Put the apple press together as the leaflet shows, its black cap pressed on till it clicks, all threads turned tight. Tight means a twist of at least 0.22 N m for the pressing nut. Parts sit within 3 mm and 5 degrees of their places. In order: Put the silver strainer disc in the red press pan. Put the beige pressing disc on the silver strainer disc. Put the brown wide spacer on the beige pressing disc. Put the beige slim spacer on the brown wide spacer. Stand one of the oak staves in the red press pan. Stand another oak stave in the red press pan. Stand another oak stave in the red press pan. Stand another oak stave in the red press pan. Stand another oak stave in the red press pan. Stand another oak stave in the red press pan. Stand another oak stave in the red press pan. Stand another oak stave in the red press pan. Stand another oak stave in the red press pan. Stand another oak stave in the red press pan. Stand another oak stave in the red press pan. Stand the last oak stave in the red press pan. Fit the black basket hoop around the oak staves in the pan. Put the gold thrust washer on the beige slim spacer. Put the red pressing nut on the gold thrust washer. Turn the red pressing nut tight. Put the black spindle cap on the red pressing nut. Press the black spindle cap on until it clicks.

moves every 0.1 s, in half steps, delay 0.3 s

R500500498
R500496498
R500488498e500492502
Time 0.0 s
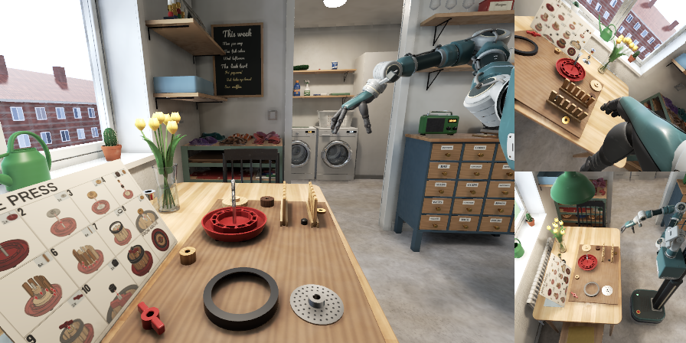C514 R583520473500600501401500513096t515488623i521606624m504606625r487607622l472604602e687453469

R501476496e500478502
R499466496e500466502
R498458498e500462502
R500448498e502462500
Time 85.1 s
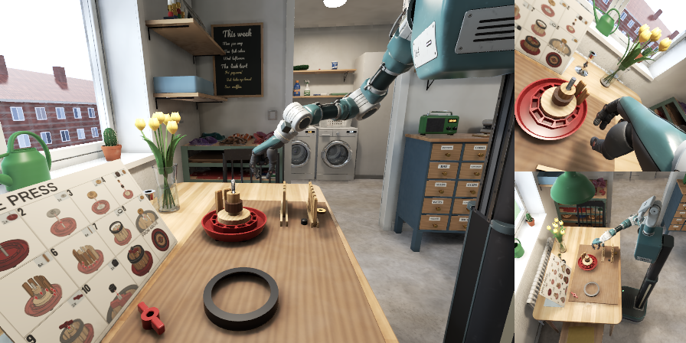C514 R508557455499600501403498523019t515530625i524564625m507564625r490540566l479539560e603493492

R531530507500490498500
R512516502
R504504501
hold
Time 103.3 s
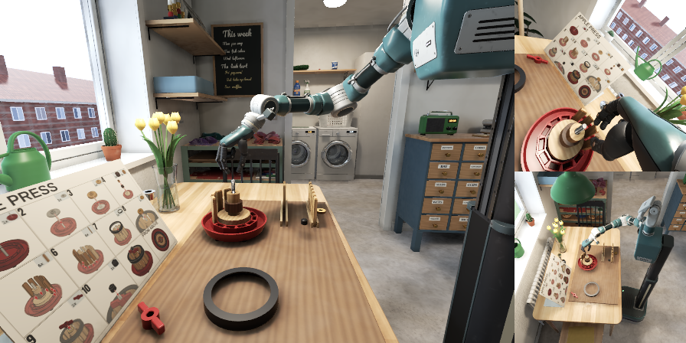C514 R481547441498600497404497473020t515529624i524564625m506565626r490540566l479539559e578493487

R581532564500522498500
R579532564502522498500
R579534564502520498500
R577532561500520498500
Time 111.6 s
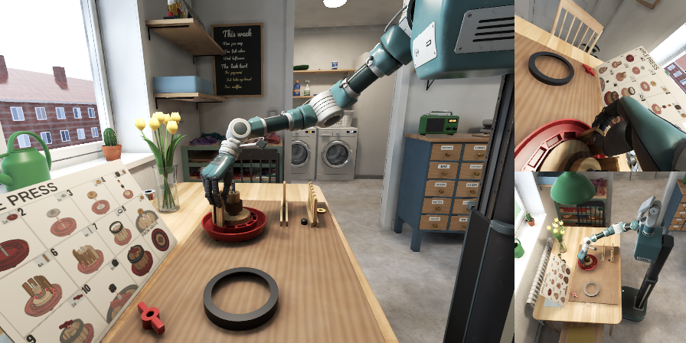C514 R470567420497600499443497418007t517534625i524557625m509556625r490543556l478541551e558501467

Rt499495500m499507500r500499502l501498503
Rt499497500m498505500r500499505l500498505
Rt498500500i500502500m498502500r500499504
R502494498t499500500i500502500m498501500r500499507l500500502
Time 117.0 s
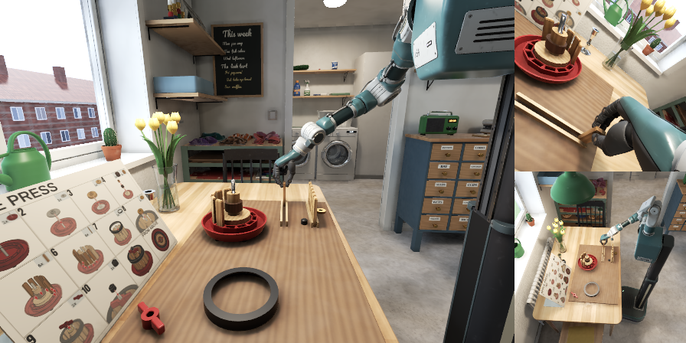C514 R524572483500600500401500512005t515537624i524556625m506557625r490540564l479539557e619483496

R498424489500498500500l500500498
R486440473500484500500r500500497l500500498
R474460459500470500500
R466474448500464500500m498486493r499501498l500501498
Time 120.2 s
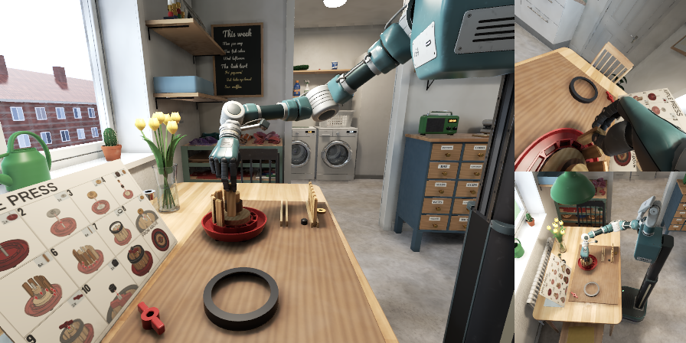C514 R480554416500600495488495401004t515537624i524556626m506556625r490543556l478542551e555496469

hold
hold
R498510500500498500500
R494524501500496498500
R494528499500496498500
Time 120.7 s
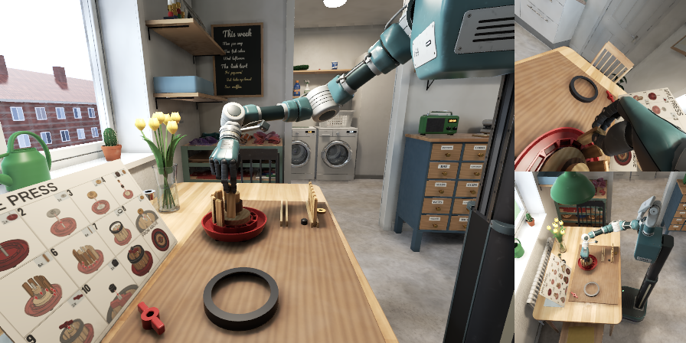C514 R480555416500600495488495401004t515537624i524556626m506556625r490543556l478542551e555497469

R496526499
R500526498500498500500
R502526498
R500528498
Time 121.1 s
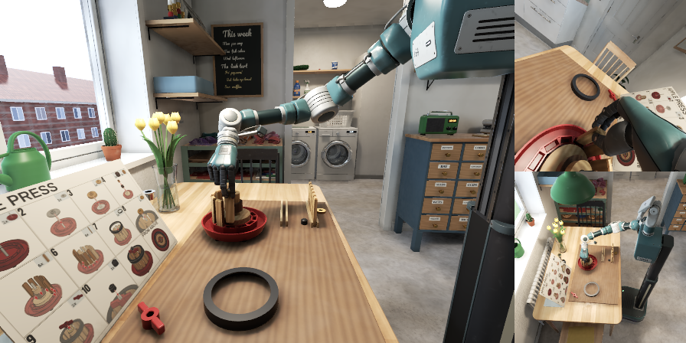C514 R478559417501600495490495401004t515537624i524556626m506556625r490543556l478542551e553498466

R500526498
R500516498
hold
hold
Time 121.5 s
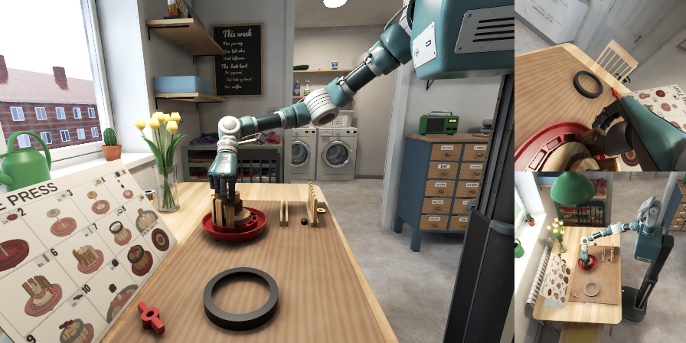C514 R478566417501600495491495401004t515537624i524556626m506556625r490543556l478542551e552500463

hold
Rt502514495i498492497m500493497
Rt501500500i500499500m500499500
Rt500499500i500501500m500501500
Rt500499500i500502500m500502500
Rt500499500i500502500m500503500
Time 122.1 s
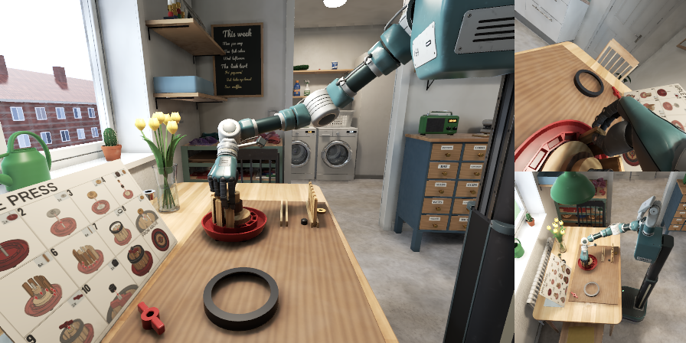C514 R478567417501600495491495401005t515536624i524556626m506556625r490543556l478542551e552500463

Rt500498500i500503500m500503500
Rt500495500i500506500m500505500r500499502l500499503
Rt500496500r500498506
Rt500498500i500503500r500499505l501498506
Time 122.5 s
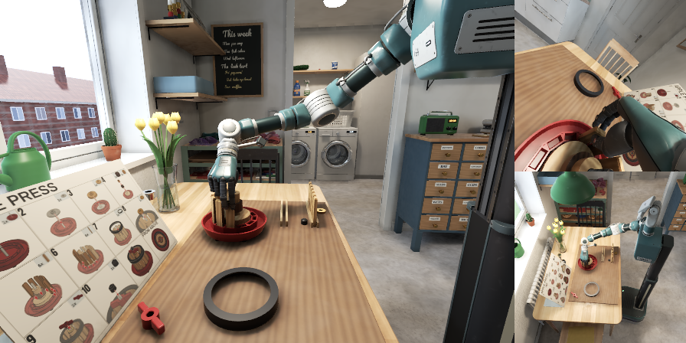C514 R478567417501600495491495401010t515534624i524558626m506559626r490543556l478542551e552500463

Rr500499503
R503484496t500499500i499501500m500501500r500500502l500500503
R503456496r500500502l500500502
R508438501500502500500r500500502l500500502e503476531
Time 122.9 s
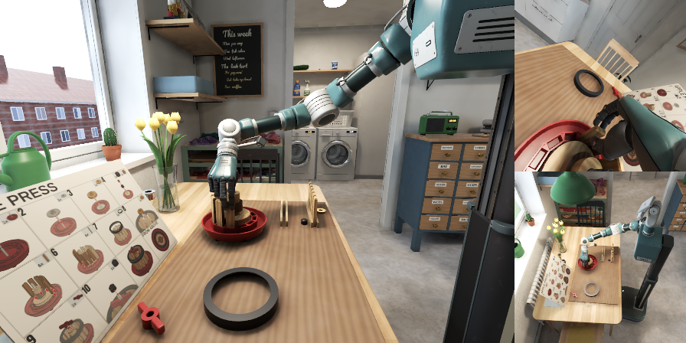C514 R478567417501600495491495401018t515530624i524563626m506563626r490541561l479540556e552500463

R517438505500504498500r500500502
R529454507500514498500r500500502
R535472508500526500500
R543490511500534500500r500499501
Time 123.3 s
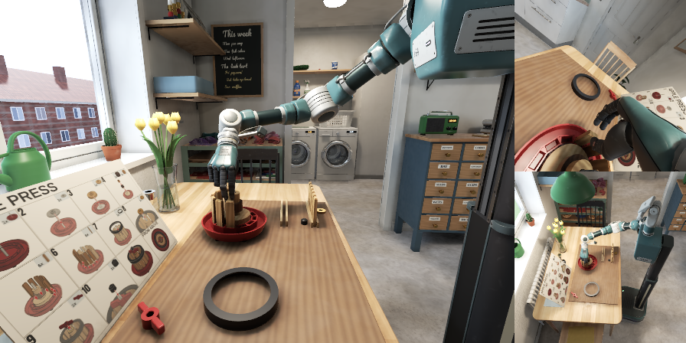C514 R480556418501600495490496401020t515529624i523564626m506564626r490541564l479540559e554496469

R548500514500536498500r500499501
R552506515502536498500l500499501
R552508515502536498500
R554508515500536498500
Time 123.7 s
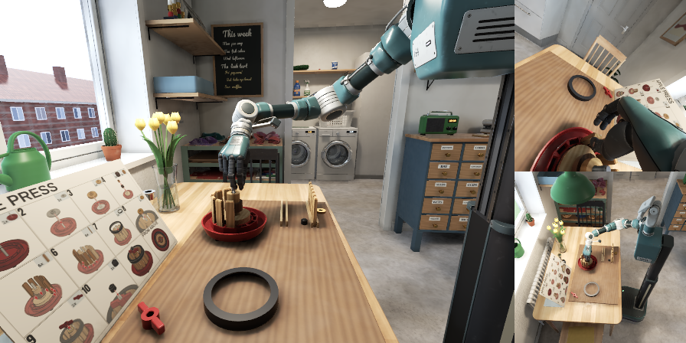C514 R487553420500600496471496405020t515529624i523564626m506564626r490541565l479540559e563496476

R554506515500538500500
R554508515500538500500
R554508515500536498500
R554508515500536498500
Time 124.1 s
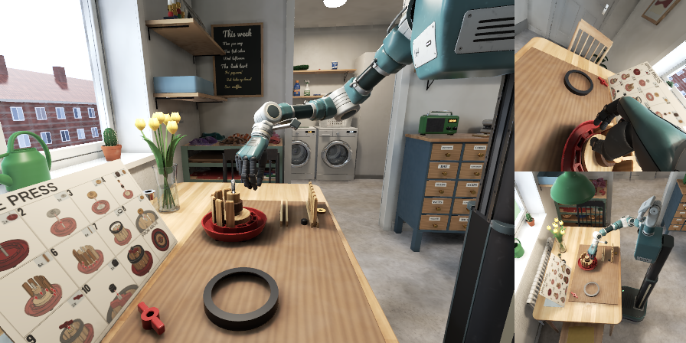C514 R500554425500600497443497418020t515529624i523564626m506564626r490540566l478539560e582496486

R554508515502536498500
R554508515502536498500
R552508515500538498500
R554508515500538498500
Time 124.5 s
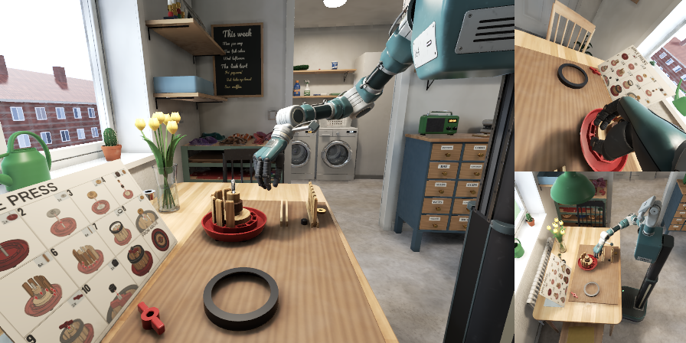C514 R511556428500600497423498436020t515529624i523564626m506564626r490540566l478539560e596495490

R554508515502536500500
R554508515502536500500
R552508515502536498500
R552508515502538498500
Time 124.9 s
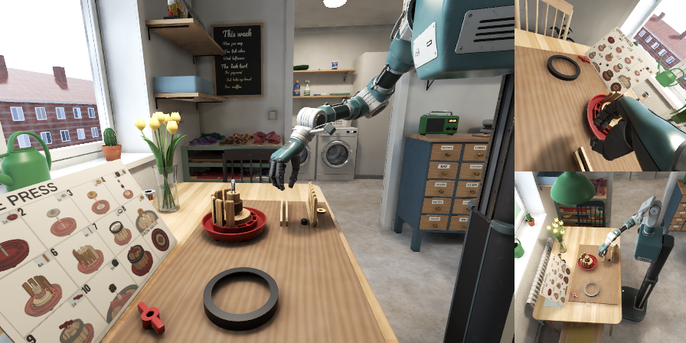C514 R521558432500600498410499457020t515529624i523564626m506564626r490540566l478539560e606494491

R552508515500538498500e551488498
R554508517500536498500
R554508517502536498500
R547514512502532500500
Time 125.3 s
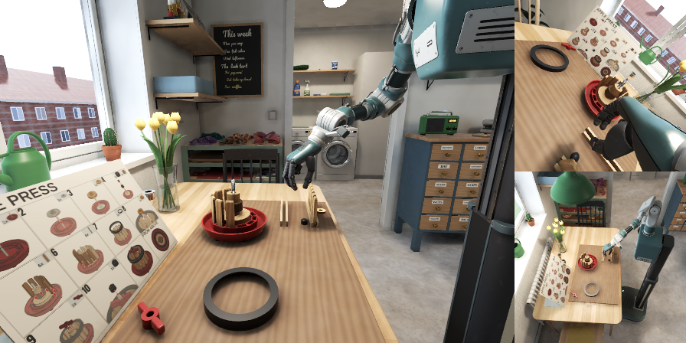C514 R534559436500600499401500486020t515529624i523564626m506564626r490540566l478539560e622493490

R531522507502524500500
R518522503502514498500
R508514501
R502506498500500500500
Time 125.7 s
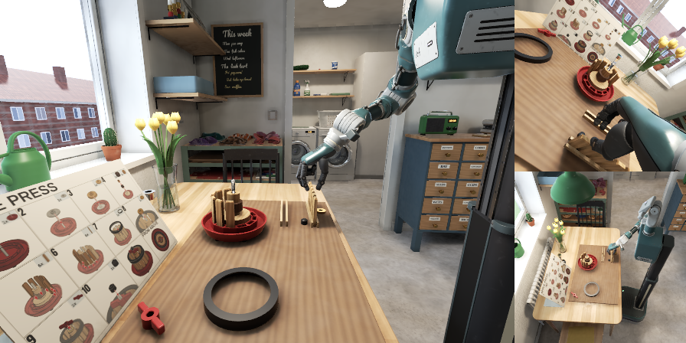C514 R543562439499600499400500507020t515529624i523564626m506564626r490540566l478539560e629492489

hold
hold
hold
hold
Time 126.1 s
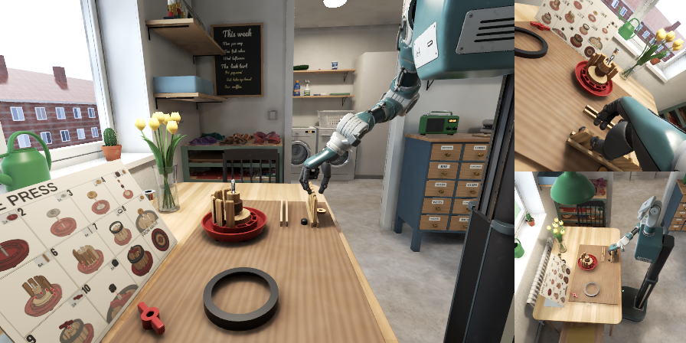C514 R545564440500600500401500511020t515529624i523564626m506564626r490540566l478539560e631493487

hold
hold
hold
R498500498
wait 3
R500512490500502500500
R499526484500504500500
R498534486
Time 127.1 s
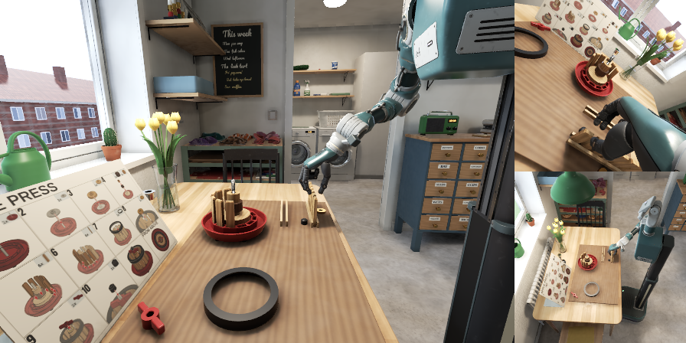C514 R544564440500600500401500511020t515529624i523564626m506564626r490540566l478539560e631493487

R499532494
R500522498
hold
hold
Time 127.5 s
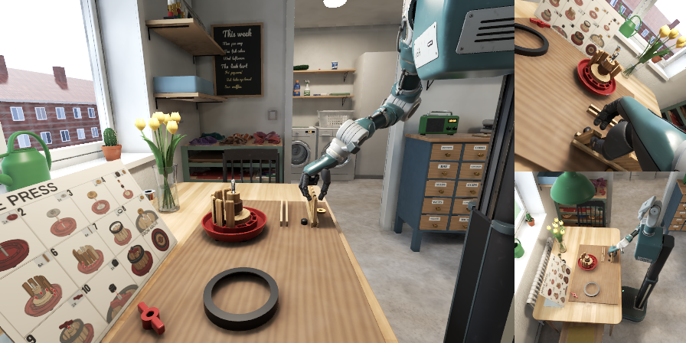C514 R544570437500600500401500513020t515529624i523564626m506564626r490540566l478539560e631498484

Rt500503500i500496500m500497500
Rt500505500i500493500m500494500
Rt500505500
Rt500505500i500493499m500494499
Rt500504500i500493500m500494500
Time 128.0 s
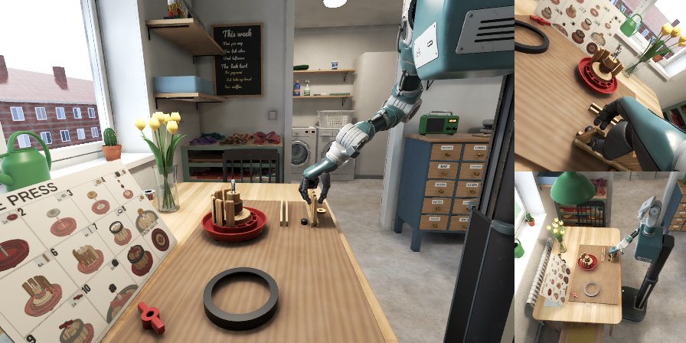C514 R544572438500600500401500513018t515530624i523563626m506563626r490540566l478539560e631499483

Rt500501500i500494500
Rt500506498i500497499m500498499
Rt502518494i498494496m500495496r500501498l501501498
Rt503528488i497490494m500491493r500500497
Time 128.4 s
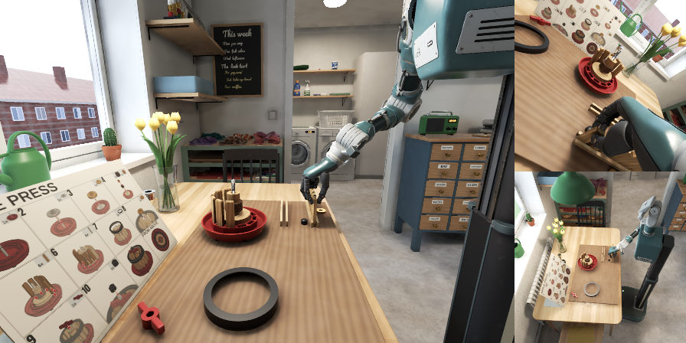C514 R544572438500600500401500513008t515534625i524556626m506557626r490540566l478539560e631499483

Rt504529487i497487494m499488493l501500497
R500494498t503527488i497485494m499487494r500500497l501500497
R500472498m499487494r500500497
R500446498l500500498
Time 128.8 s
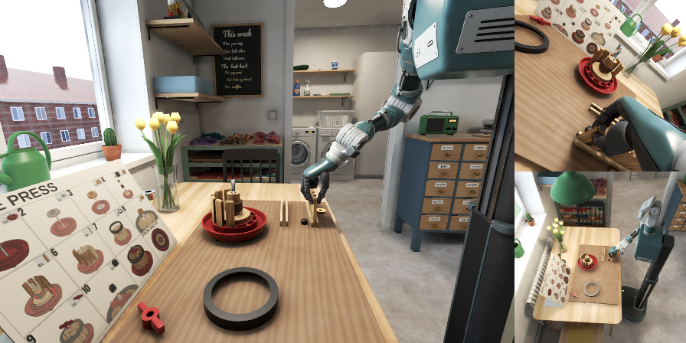C514 R544572438500600500401500513005t515537624i523556625m507557625r490540564l479540558e631499483

R502422498r499500497l500500498
R502416498e490456533
R500444498m498487493r500501497l500501498
hold
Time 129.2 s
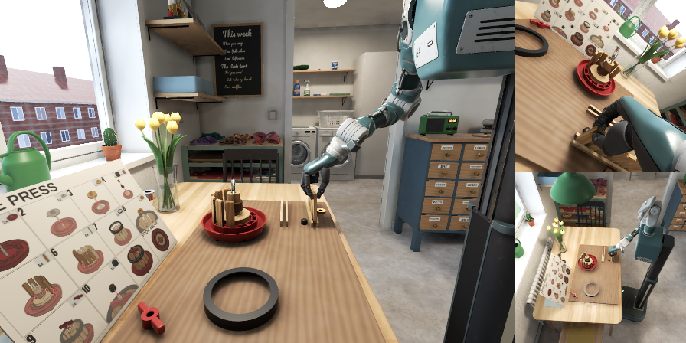C514 R544566438500600500401500513004t515537624i523556626m507556625r491540561l479539555e631497484

R501498496
Rr499501498l500501498
R500492498
R498454498
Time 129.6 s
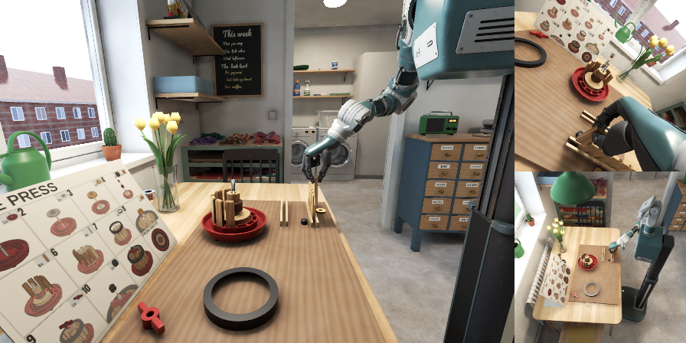C514 R544554438500600500401500513004t515537624i523556626m507556625r490541558l479540553e630491489

R496428499r500502499l500501499
R498450500
hold
hold
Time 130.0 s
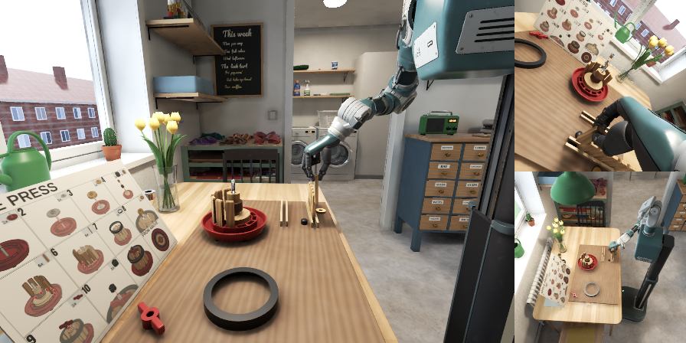C514 R544550438500600500401500513004t515537624i523556626m507556625r490541556l478541551e629490490

R501500496
R496500497500498500500
R480502501500484500500
R461508506500470500500
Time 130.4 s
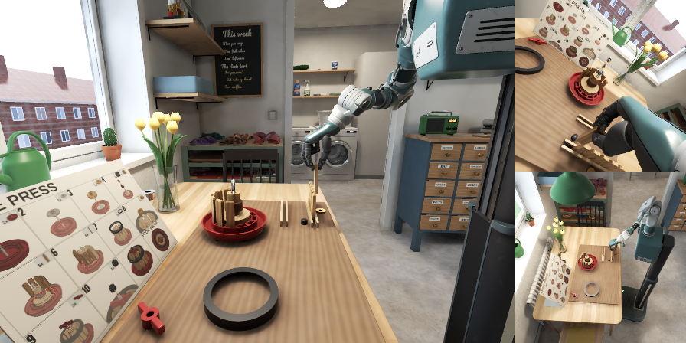C514 R544544438500600500401500513004t515537624i523556626m507556625r490543556l478542551e628487491

R450510508500462502500
R448508508500462502500
R448506508500462502500
R448506506500462502500
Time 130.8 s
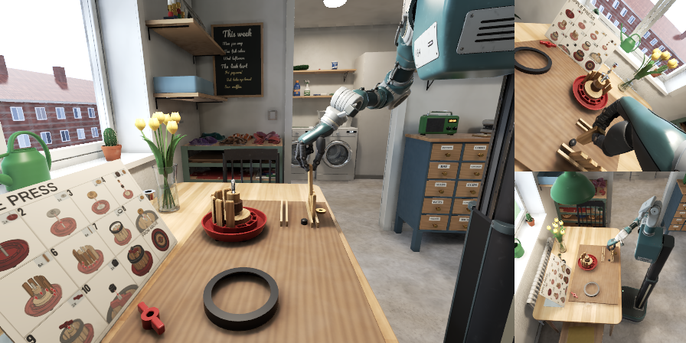C514 R538545439500600500400500498004t515537624i523556626m507556625r490543556l478542551e626486493

R450508506500462502500
R450508508500462502500
R450506508498460502500
R450506508498460502500
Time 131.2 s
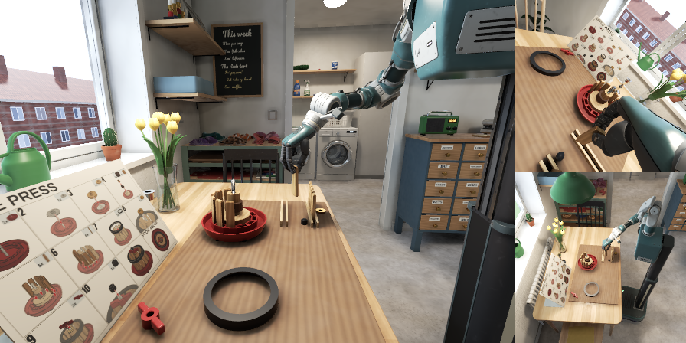C514 R525548441500600499406500466004t515537624i523556626m507556625r490543556l478542551e615486495

R450506508500462502500
R450508506500462502500
R450508506500462502500
R450508506500460502500
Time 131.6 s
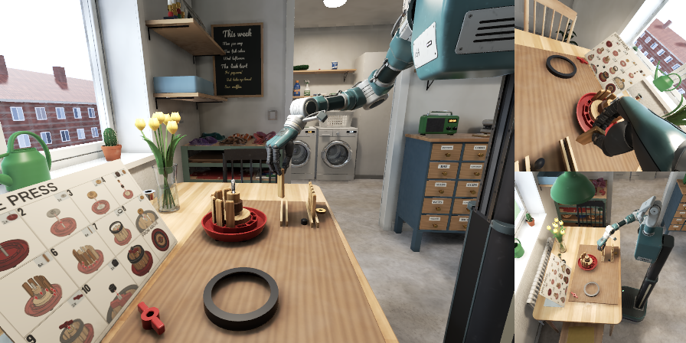C514 R514549444500600498419498441004t515537624i523556626m507556625r490543556l478542551e605487495

R450506506499460504500
R450506506499462504500
R450506508502462502500
R450506508502462502500
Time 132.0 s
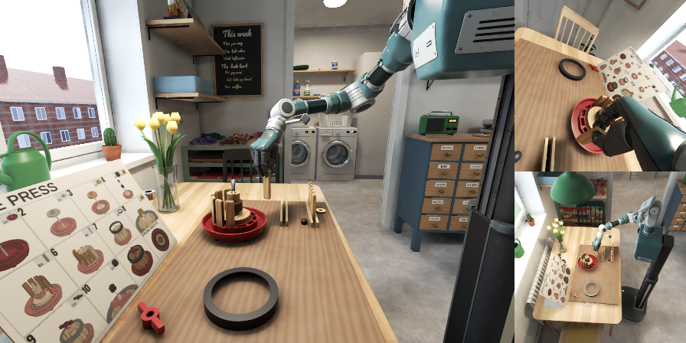C514 R503551445499600497440497420004t515537624i523556626m507556625r490543556l478542551e592491492

R450508506500462502500
R450508506500460502500
R452506506502460502500
R456506507502464502500
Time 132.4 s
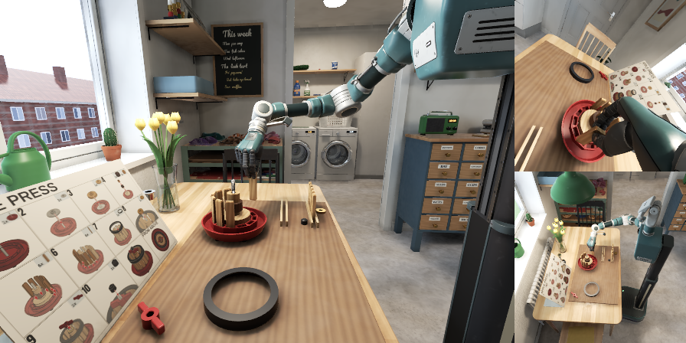C514 R493553447499600496461496408004t515537624i523556626m507556625r490543556l478542551e581494488

R473504504502478500500
Rt504525489
R502498498
R502498498
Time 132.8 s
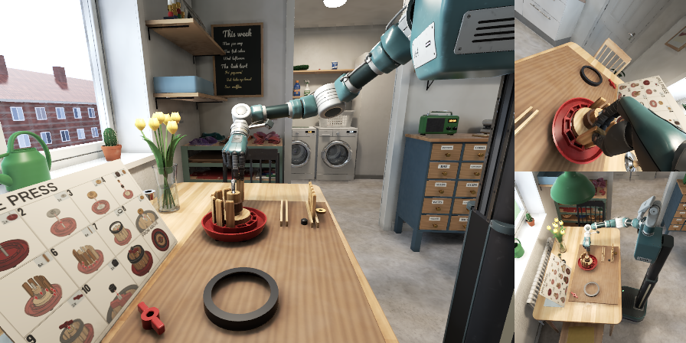C514 R483555449499600495487495401004t515537624i523556626m507556625r490543556l478542551e564494479

hold
hold
hold
hold
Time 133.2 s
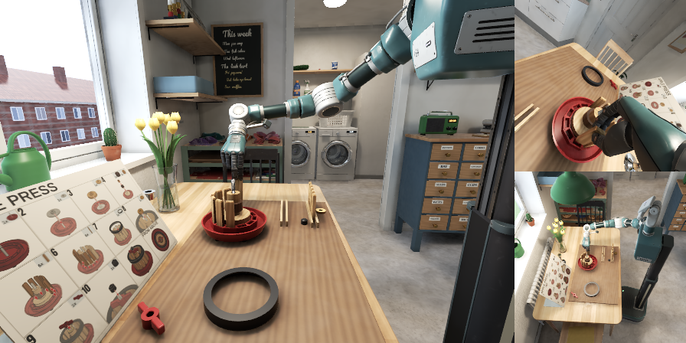C514 R483555449499600496488496401004t516537624i523556626m507556625r490543556l478542551e562493478

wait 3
R505498497
hold
R502498498
hold
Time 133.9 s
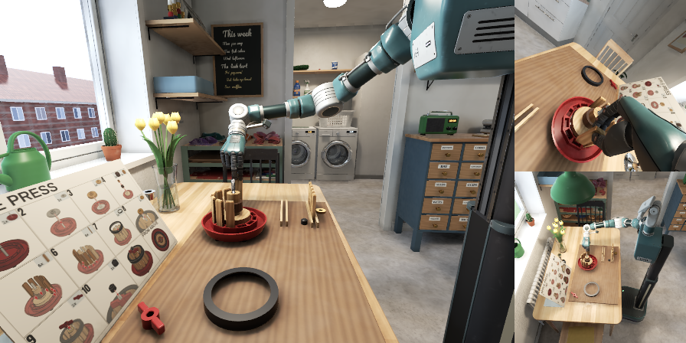C514 R483555449499600496488496401004t516537624i523556626m507556625r490543556l478542551e561493478

hold
R497510495498498500500
R493524495496496499500
R493528495
R494526497500498500500
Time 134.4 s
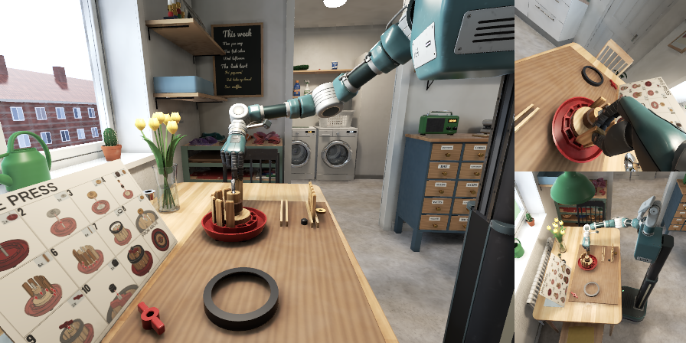C514 R483555449499600496488496401004t516537624i523556626m507556625r490543556l478542551e562493478

R498524498500498500500
R502524498
R503526496
R502526498
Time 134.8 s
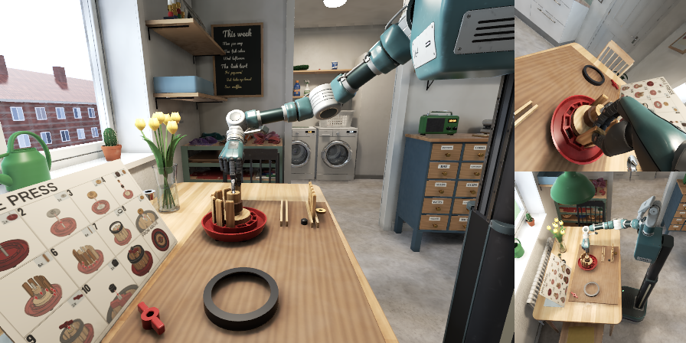C514 R481561449500600494491494401004t516537624i523556626m507556625r490543556l478542551e558495473

R500516498
R501504496
hold
hold
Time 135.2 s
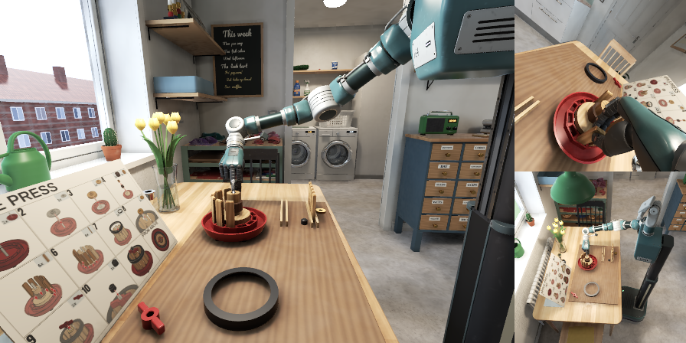C514 R481566449500600494491494401004t516537624i523556626m507556625r490543556l478542551e557497471

Rt502519492i499488495m499490495
Rt501507498i500496499m499496499
Rt500499500i500501500m500501500
Rt500499500i499502500
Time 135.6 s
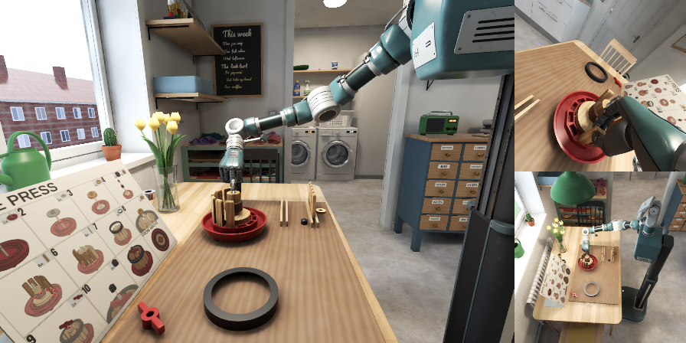C514 R481567449500600494491494401004t516537624i523556626m507556625r490543556l478542551e557497471

R502500498t500499500i499502500m500502500
Rt500498500i499502500m500502500
Rt500495500i499506500m500505500r500499501l500499501
Ri500505500r500499502
